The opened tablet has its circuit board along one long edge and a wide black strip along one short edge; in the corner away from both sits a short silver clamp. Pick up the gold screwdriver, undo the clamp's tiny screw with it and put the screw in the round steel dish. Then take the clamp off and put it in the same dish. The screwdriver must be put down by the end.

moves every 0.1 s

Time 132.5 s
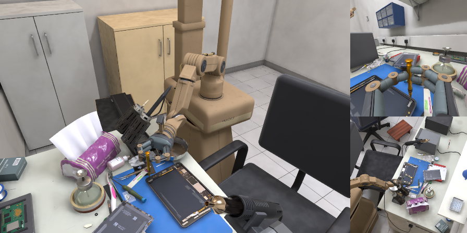C534 R480626380465498406406500535002t500493607i510509610m490509610e517588465

R500500499
R500498499
R500496499500502500500
R501496499500508500500
R502498498500515500500
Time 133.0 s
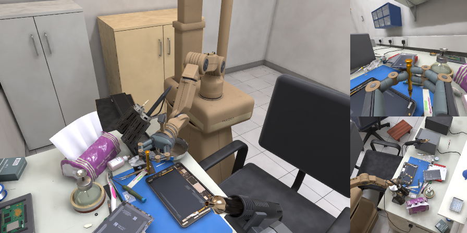C534 R480625380457499410410500543002t500493607i510509610m490509610e519587464

R502499498500523501500
R502499499500529501500
R502499499500531500500
R503500499500530500500
R503502499500525500500
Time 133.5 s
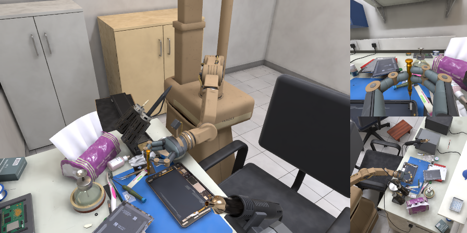C534 R480624380418498443443500582002t500493607i510509610m490509610e533595457

R502502499500519500500
R501502500500512499500
R501502501
hold
hold
hold
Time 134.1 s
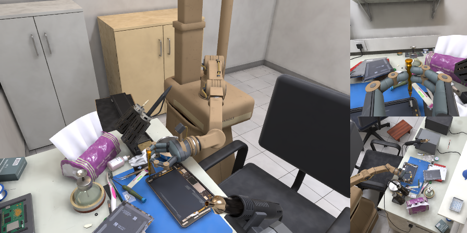C534 R481625380410499456456500590002t500493607i510509610m490509610e536609455

R500500501
R500501501
R500502501
R500502500
hold
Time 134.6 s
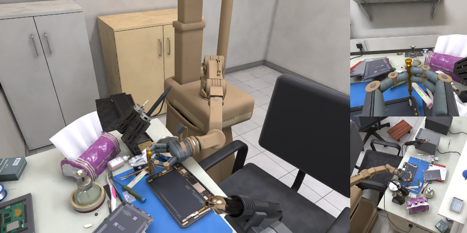C534 R481626380410499456456500590002t500493607i510509610m490509610e536609455

hold
hold
R500500500500496501500
R499500500500490501500
R498500501500486500500
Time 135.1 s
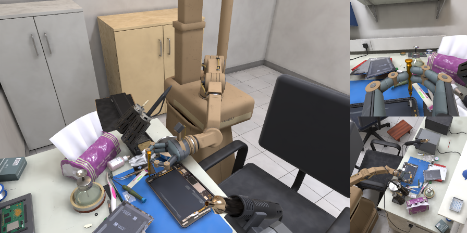C534 R480626380415498447447500585002t500493607i510509610m490509610e535602456

R499500501500483499500
R499500500501481499500
R499501500501481500500
R499501501500481500500
R499501500500481500500
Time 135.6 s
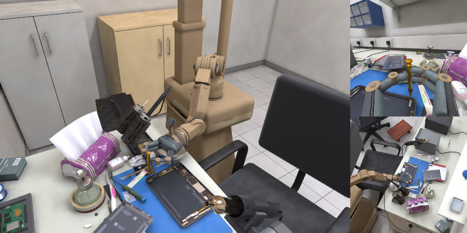C534 R480626380436498423423500564002t500493607i510509610m490509610e527589460

R499500500500481500500
R499500500500482500500
R499500500500484500500
R499500500500487500500
hold
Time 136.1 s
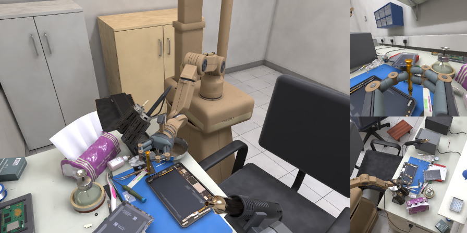C534 R480626380463499407407500537002t500493607i510509610m490509610e518587465

hold
hold
hold
R500498499
R501496499
R501496499500507501500
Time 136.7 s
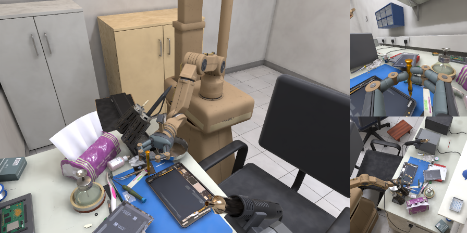C534 R480625380464499407407500536002t500493607i510509610m490509610e518587465

R501497499500516501500
R502499499500523500500
R502500499500528500500
R502500499500531500500
R503501499500531500500
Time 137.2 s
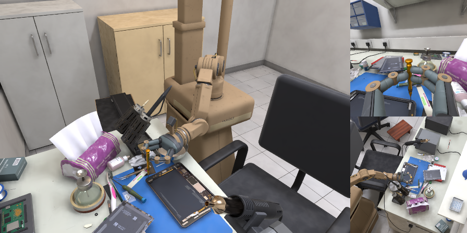C534 R480624380432498427427500568002t500493607i510509610m490509610e530591459

R503502499500526500500
R503502499500519499500
R502502500500511499500
hold
R499500500
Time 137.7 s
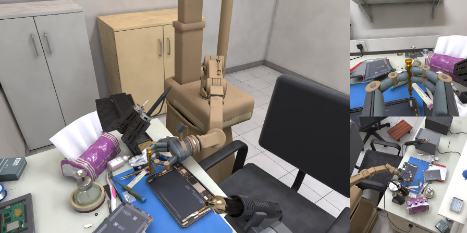C534 R481625380410499456456500590002t500493607i510509610m490509610e537608455

Ri500489495
hold
hold
R500501499
R499503499501501500500
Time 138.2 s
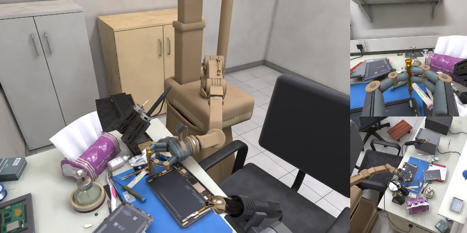C534 R481625380410499456456500590002t500493607i510509610m490509610e536608455

R499503499
R500503499500500500500
hold
hold
hold
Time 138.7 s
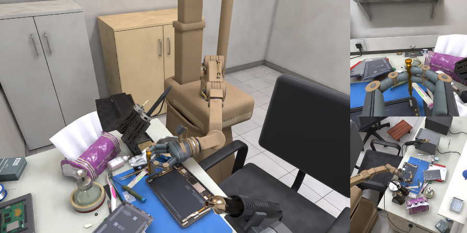C534 R480626380410499456456500590002t500493607i510509610m490509610e536611455

hold
R500499500
R500497500
R500497499
hold
hold
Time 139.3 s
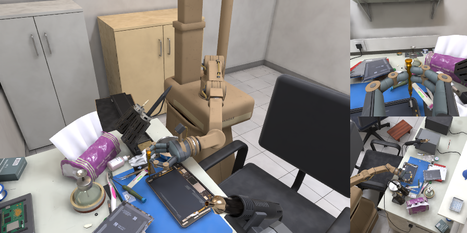C534 R480625380410499456456500590002t500493607i510509610m490509610e536610455

R499500499
hold
R499502499
R500503499
hold
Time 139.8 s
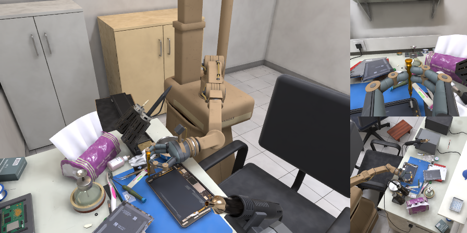C534 R480626379410499456456500590002t500493607i510509610m490509610e536613456

R500501500
hold
hold
hold
hold
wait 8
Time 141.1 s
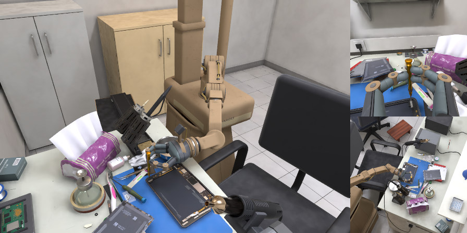C534 R480626380410499456456500590002t500493607i510509610m490509610e536613456

R499501499500495500500
R499501500500490500500
R499501501500485500500
R499501500500482500500
R498501501500482500500
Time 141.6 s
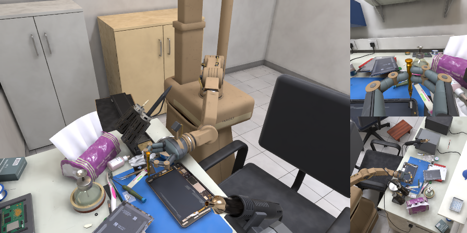C534 R480626379421498438438500579002t500493607i510509610m490509610e532596457

R498501500500482500500
R499501500501481500500
R499501500501481500500
R498501500500481499500
R498501500500481499500
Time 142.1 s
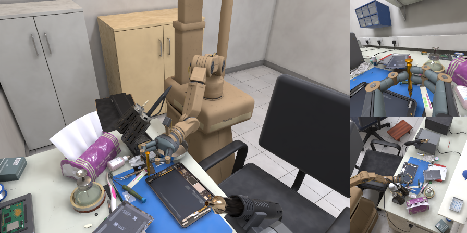C534 R480626379448499415415500552002t500493607i510509610m490509610e523588462

R499501500500484500500
R499501499500488501500
R499501499500493501500
hold
R500501499
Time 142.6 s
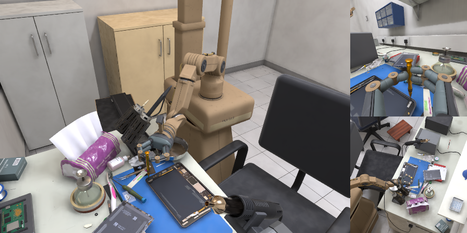C534 R480626380464499407407500536002t500493607i510510610m490509610e517588465

R500501499500500500500
hold
hold
R499499498
R500497498500501500500
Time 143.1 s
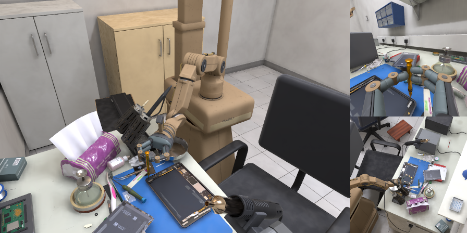C534 R480626379464499407407500536002t500493607i510509610m490509610e517588465

R500496498500508501500
R501496499500516501500
R502498499499523500500
R502499498499529501500
R502500498500531501500
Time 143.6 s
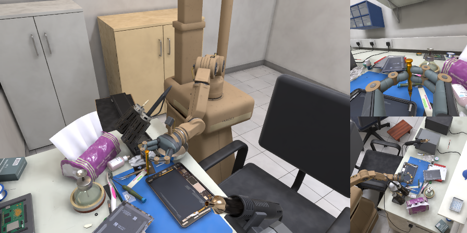C534 R480624379436498423423500564002t500493607i510510610m490509610e527589460

R502501498500530500500
R502501499500524499500
R502501499500517499500
R501501500500512500500
R501502501500506500500
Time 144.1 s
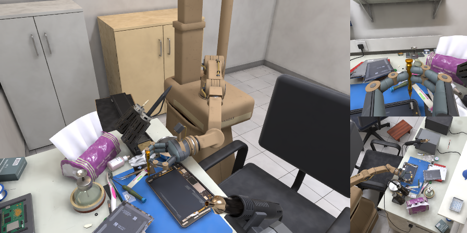C534 R480625379411499454454500589002t500493607i510510610m490509610e536609455

R501501502500502500500
hold
hold
R500501500
R500502501
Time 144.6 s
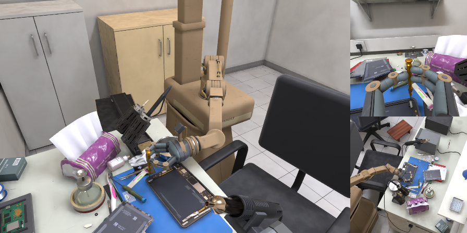C534 R480625380410499456456500590002t500493607i510510610m490509610e536610455

R500502501
R500502500
hold
hold
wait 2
R500498500
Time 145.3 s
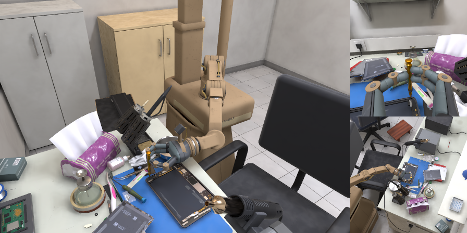C534 R480626380410499456456500590002t500493607i510510610m490509610e536610455

R500496500
hold
hold
hold
R499501499
R499502498
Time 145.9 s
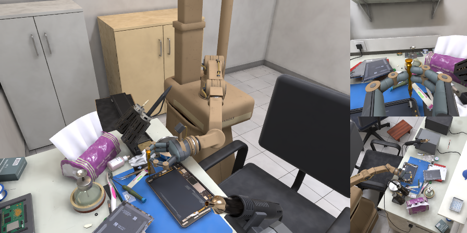C534 R480625380410499456456500590002t500493607i510510610m490509610e536609455

R499503498
R500503499
hold
hold
hold
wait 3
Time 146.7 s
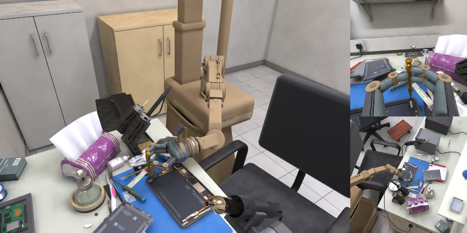C534 R480626380410499456456500590002t500493607i510510610m490509611e536612456

hold
hold
R499501499501495500500
R499501500501490500500
R499501501500486500500
R499501500500483500500
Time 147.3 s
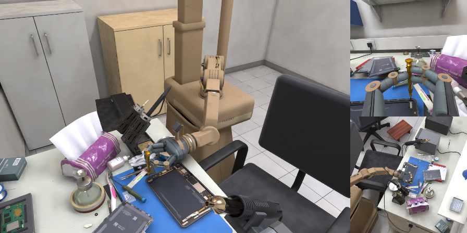C534 R480626379417498444444500583002t500493607i510510610m490509610e534600456

R498501501500481500500
R498501501500481500500
R499501500500481499500
R499501500501481500500
R499501500501481500500
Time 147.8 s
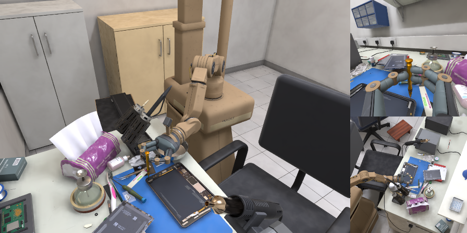C534 R480626380445499417417500555002t500493607i510510610m490509610e525589461

R499502500500482500500
R499502500500484500500
R499502499500488500500
R499502499500493500500
hold
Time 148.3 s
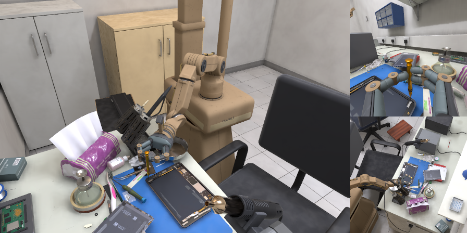C534 R480626380465499406406500535002t500493607i510510610m490509611e517588465

hold
hold
hold
hold
hold
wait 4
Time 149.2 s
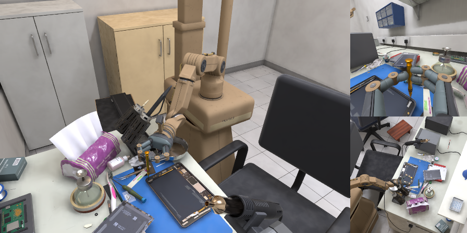C534 R480626380465499406406500535002t500493607i510510610m490509611e517588465

hold
R500501499
R500499499
R500497498500502501500
R500497498500508501500
R501497498500516500500
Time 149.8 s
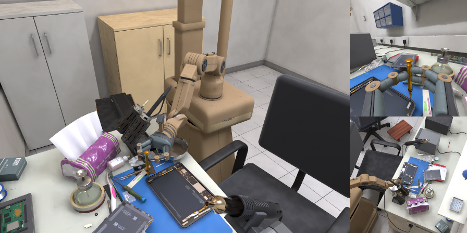C534 R480625379460499408408500540002t500493607i510510610m490509611e519587464

R502498498500523500500
R502499498500528501500
R502500499500531501500
R502500499500531500500
R503501499500524500500
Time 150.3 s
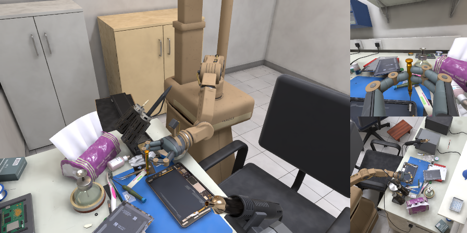C534 R479624379420498440440500580002t500493607i510510610m490509610e532596457

R503502499500517500500
R501501500500512500500
R501501501500506499500
R501501501500502500500i500488494
hold
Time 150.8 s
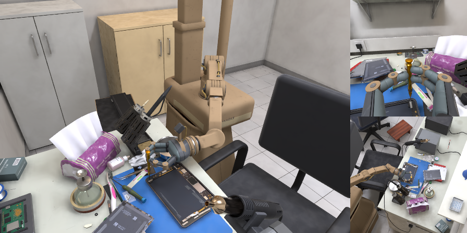C534 R480625380410499456456500590002t500493607i510510610m490509610e536610455

hold
R500501500
hold
R500502500
R500503500
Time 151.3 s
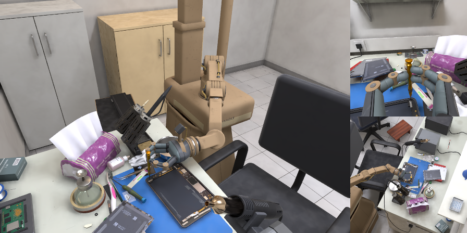C534 R480626380410499456456500590002t500493607i510510610m490509610e536611455

hold
hold
R500498499
R500496499
R500497500
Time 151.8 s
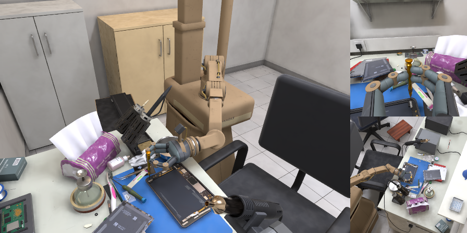C534 R480626380410499456456500590002t500493607i510510610m490509610e536610455

hold
hold
R500501499
R500502499
R500503500
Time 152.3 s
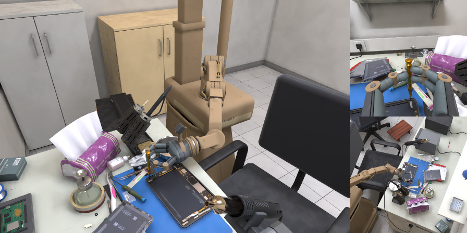C534 R480625380410499456456500590002t500493607i510510610m490509610e536611455

R500503500
hold
R500502499500500499500
hold
hold
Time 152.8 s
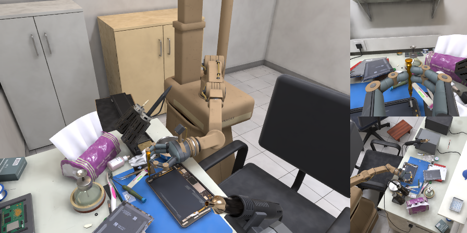C534 R480626380410499456456500590002t500493607i510510610m490509611e536612456

R499501500500495500500
R499501500500490500500
R498501500500486500500
R498501500500483500500
R499501501500481500500
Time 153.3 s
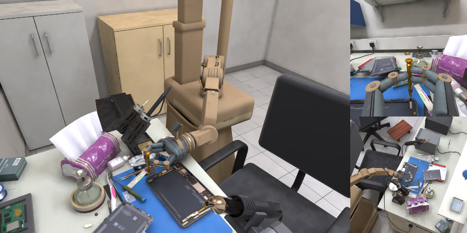C534 R480626379421498439439500579002t500493607i510510610m490509610e532596457

R499502501500481499500
R499502500501481499500
R498501500501481500500
R498501500500481500500
R499502500500482500500
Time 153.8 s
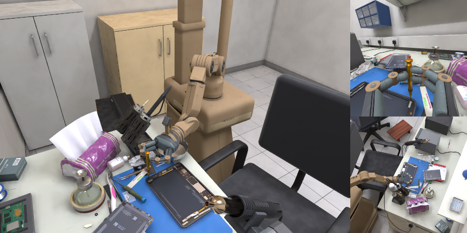C534 R480626380445499417417500555002t500493607i510510610m490509611e523588462

R499502500500484500500
R499502499500488500500
R499502499500493500500
hold
hold
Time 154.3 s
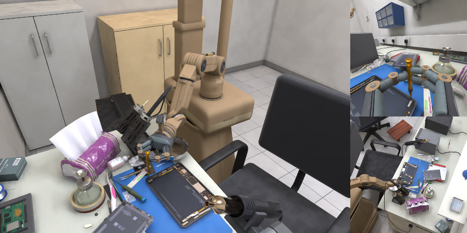C534 R480626380465499406406501535002t500493607i510509610m490509611e517588465

hold
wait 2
R499499498
R499497498500502501500
R500497498500508501500
R501497499500516500500
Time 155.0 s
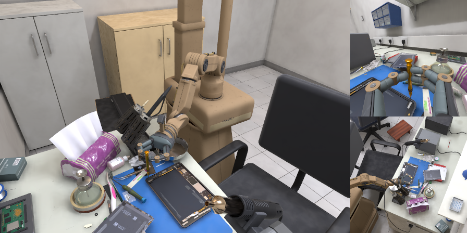C534 R480625379457499410410500543002t500493607i510509610m490509611e519587464

R502498499500523500500
R502499498500529501500
R502499498500531501500
R502500498500530500500
R502502499500524500500
